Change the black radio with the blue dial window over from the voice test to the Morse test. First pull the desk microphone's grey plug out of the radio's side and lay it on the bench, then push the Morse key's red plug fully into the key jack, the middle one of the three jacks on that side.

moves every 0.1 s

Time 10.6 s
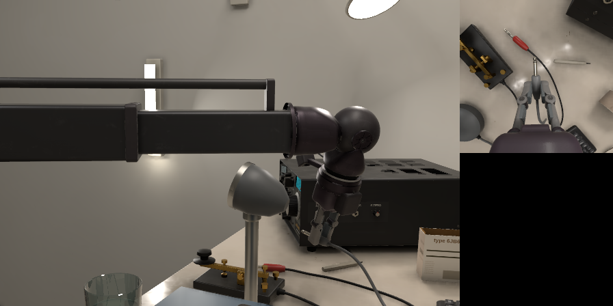C508 R543562440483594530586500551012e527516424

hold
hold
R500500500
R500501500
R500505500e500505500
R500513500e500513501
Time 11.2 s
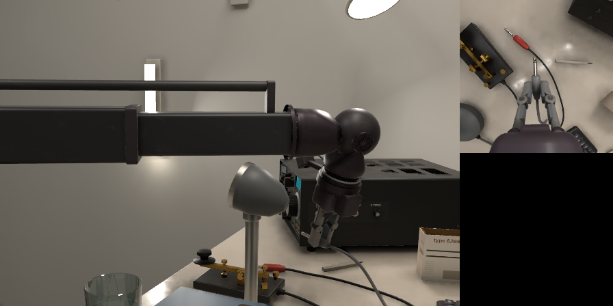C508 R543563439483594530586500551012e527517424

R500521500e500519501
R500526500e499522502
R500527500500499500500e499522502
R500527500e499522501
R500524499e500522500
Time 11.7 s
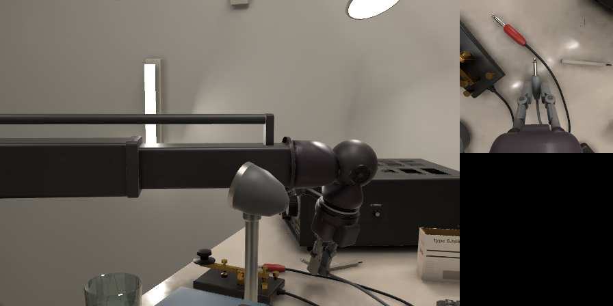C508 R543576440483594529586500551012e527528424

R500517499e501518498
R500508500
hold
hold
hold
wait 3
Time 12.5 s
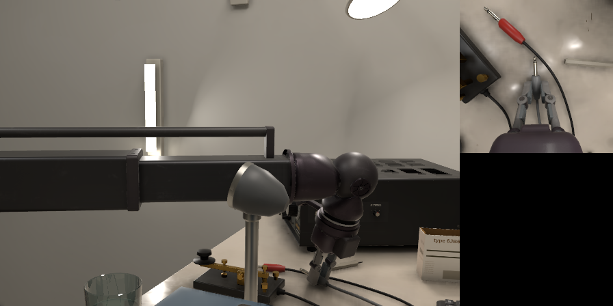C508 R543579440482594530586500551012e527533424

R500502500
R500503500
R500504500
R500500500
hold
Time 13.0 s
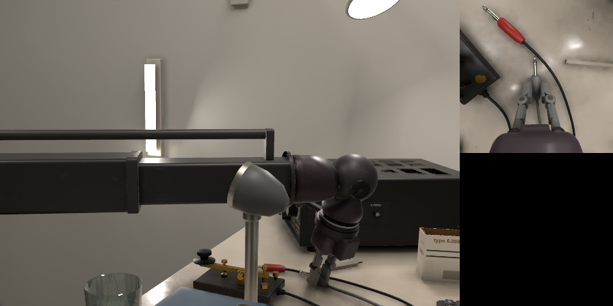C508 R543580440482594530586500551012e527534424

hold
hold
hold
R500499500500500500523
hold
hold
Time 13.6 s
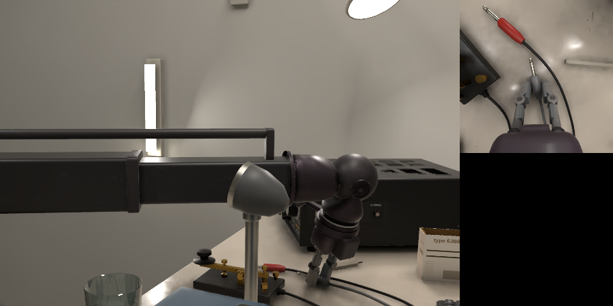C508 R543580440482594530586500551023e527534424

hold
hold
R500499499503500500500
R500497499506500500500
R500494499510499500500
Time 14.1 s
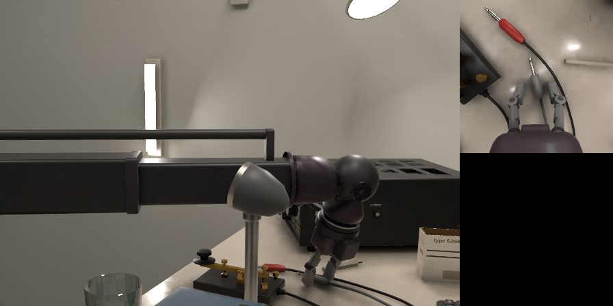C508 R543579439482593532586498551036e527534422

R499491499513496500500
R496490502514491499500
R492491506512485498500
R487493511510479496500
R484495515508475494500
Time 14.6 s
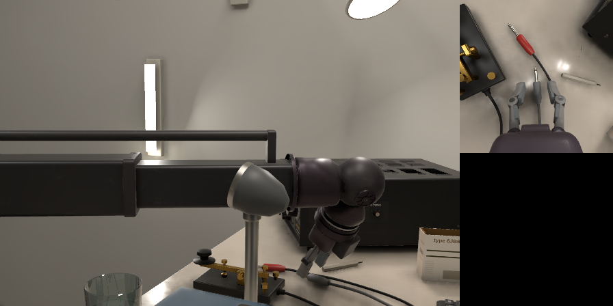C508 R540575442476584549572482567035e527534418

R483496516507473494500
R483497515507473495500
R484497515507474496500
R485497514507477497500
R489497510506483498500
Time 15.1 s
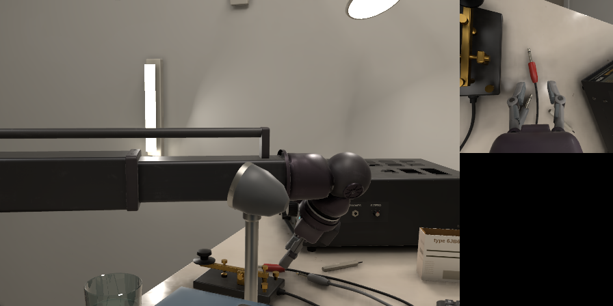C508 R531573451460581544530466589035e525534427

R493498506504489499500
R497499503502494500500
R499500501
hold
hold
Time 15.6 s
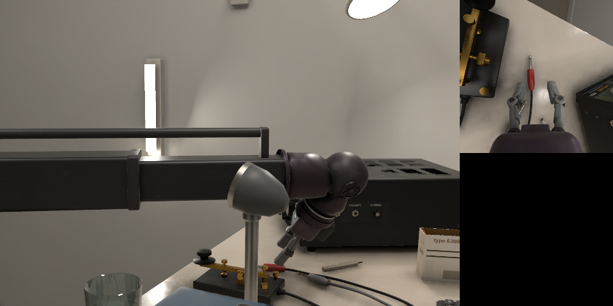C508 R529573452456579542520462591035e525534430

R500501500497501500500
R499504500494501499500
R498507501489501499500
R498509501485501498500
R498510502482501498500
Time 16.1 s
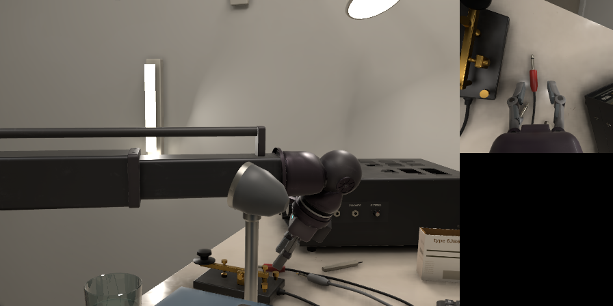C508 R528576453458585530521477595035e524534435

R497508502482501497500
R497506501485501497500
R497505501489500497500
R497504501493500496500
R497503500497500496500
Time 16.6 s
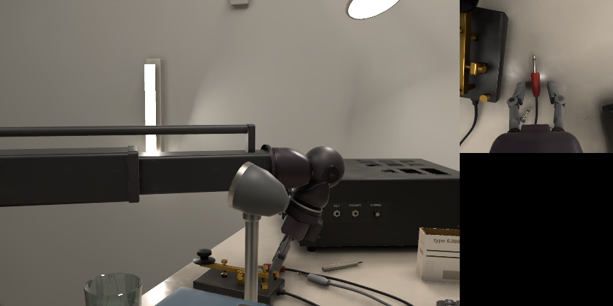C508 R527579454463593509522499598035e520534445

R498502500499500497500
R499502500499500498500
hold
R500499500
hold
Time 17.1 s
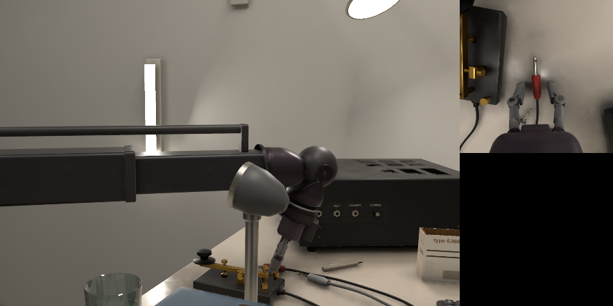C508 R526580454466594507522500598036e518534446

hold
R500500500500500500465
hold
hold
hold
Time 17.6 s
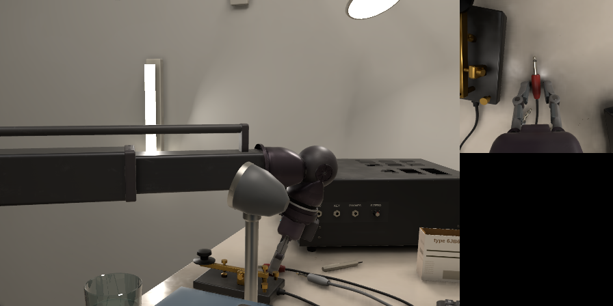C508 R526580454466594507522500598017e518534446

hold
hold
hold
hold
R500498500
R500491500e500492500
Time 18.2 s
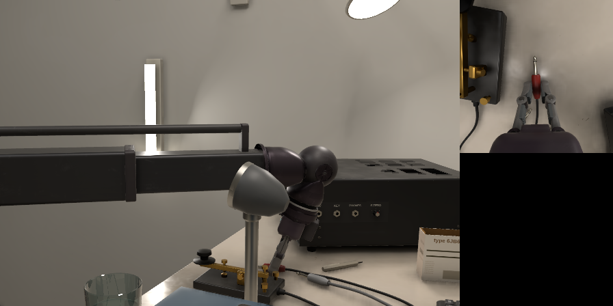C508 R526579454466594507522500598013e518534446

R500482500e500483500
R500476500e501478500
R500473500e502478499
R500473500e502478499
R500476500e500478500
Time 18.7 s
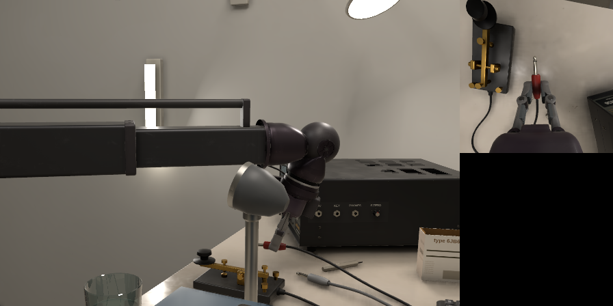C508 R526568454465594507522500598013e518522446

R499482500e498482500
hold
hold
R501501500
R501500500501501500500
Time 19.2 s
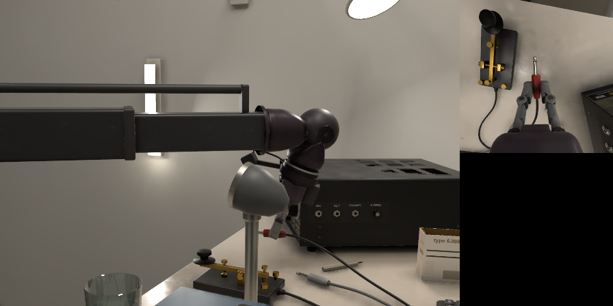C508 R526564454466594507522500598013e518518446

R504499500501504500500
R509500500502509500500
R515500501504516499500
R520499502506522498500
R523499502507525497500
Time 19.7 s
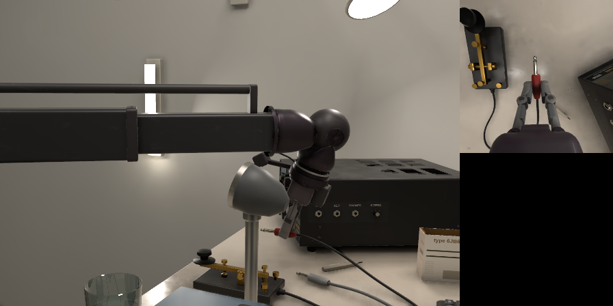C508 R532563454471593520544494590013e522518441

R524499503506527496500
R525498503506528495500
R525498503506528494500
R525498503505528494500
R525497503504528494500
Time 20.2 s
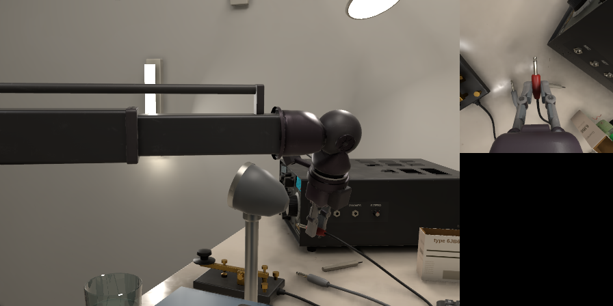C508 R546562456496592540581480555013e523518434

R525497503504528493500
R523497504503527493500
R520497505502524493500
R517497506501519494500
R511498507500513496500
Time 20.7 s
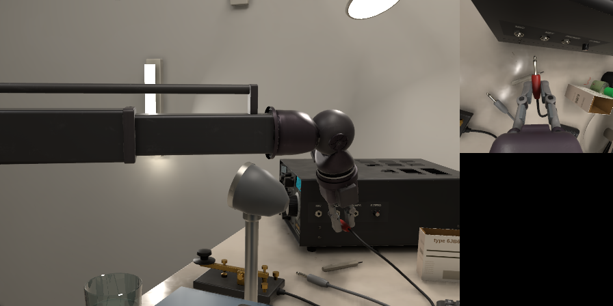C508 R558561458525588539594468511013e521518436

R505499507500507498500
R501499505
R500500503
R500500501500500500500
hold
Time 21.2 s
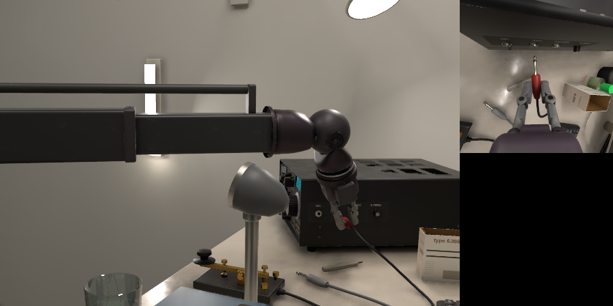C508 R560561461530588537594466505013e520518439

hold
hold
R499499502500500499500
R499499503
R499499504
R500500504
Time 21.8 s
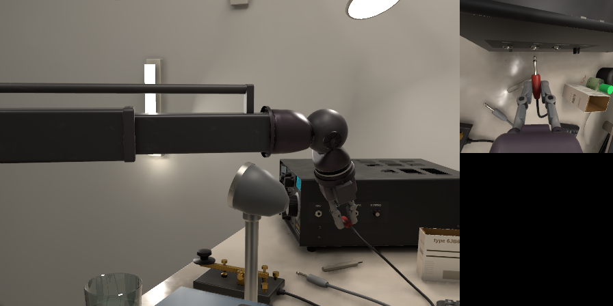C508 R559560462530588538594465505013e520518440

R500500504
R500499504
R500499503
R499500503
R499500504
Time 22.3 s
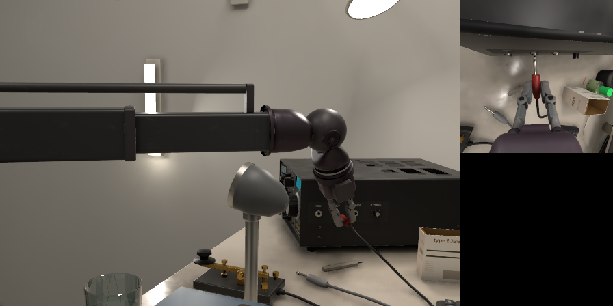C508 R559560464530588537594465505013e520517442

R500500504
R500500503
R500500502
R500500501
hold
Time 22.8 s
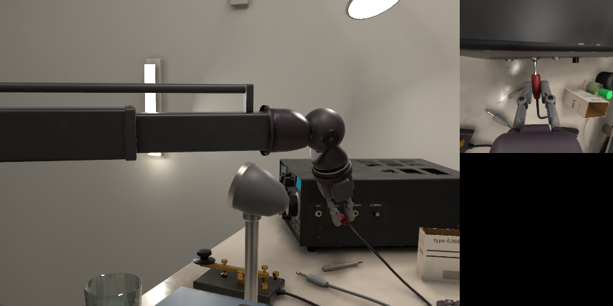C508 R559560466530588537594465505013e520518443

R500500500
hold
R500500501
R500500503
R500500504
R499500505
R499500506
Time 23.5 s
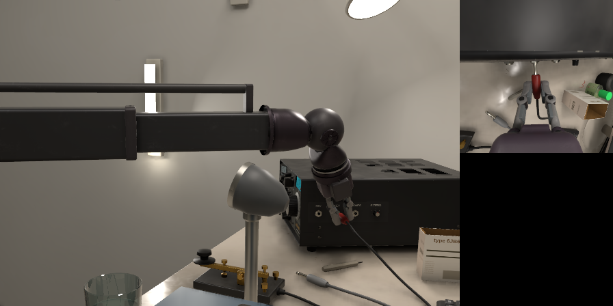C508 R559560467531588537594465505013e520518444

R499500508
R499500508
R499500507
R499500508
R499500510
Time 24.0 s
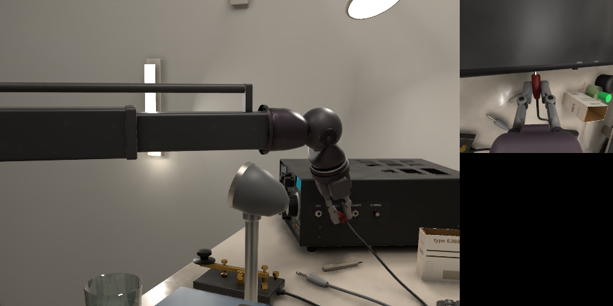C508 R559560469531588537594465505013e519517446

R499500512
R499500512
R499500511
R499500511
R499500512
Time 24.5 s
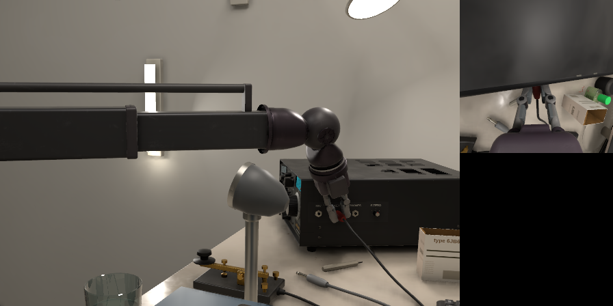C508 R559560471531588536594465505013e519517449

R500500501500500500500
R500500501501499500500
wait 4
R500499500
R500499499
R500499498
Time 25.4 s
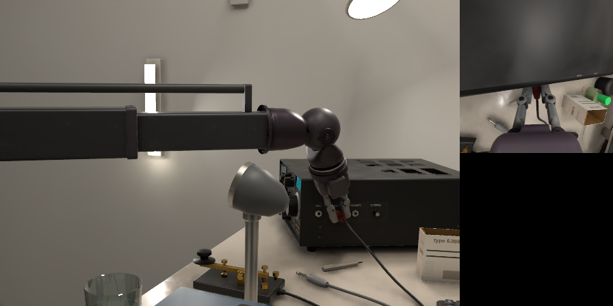C508 R559560471531588537593465505013e519518448

hold
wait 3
R500499498500500500525
hold
hold
hold
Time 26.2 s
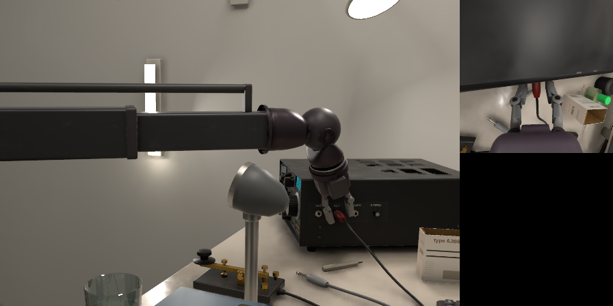C508 R559560471531588537593465505035e519517448

hold
hold
R500499498
R499498496501500498500
R498496492502499495500
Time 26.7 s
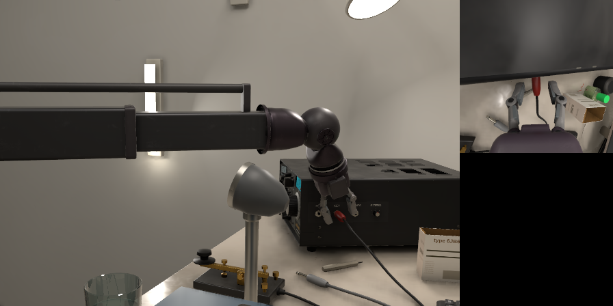C508 R558560469533586538593463505038e519517447

R497494485503499492500
R497493482503499492500
R498494483502499493500
R500496488501500495500
R500498495501500498500
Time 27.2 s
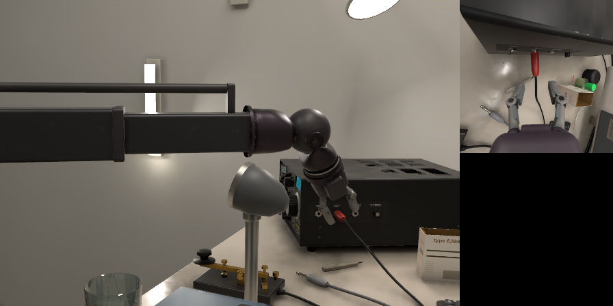C508 R557557462542581541588452505038e512517438

hold
R500500500
hold
R500498500
R500492500e500492500
R500483500e499484500
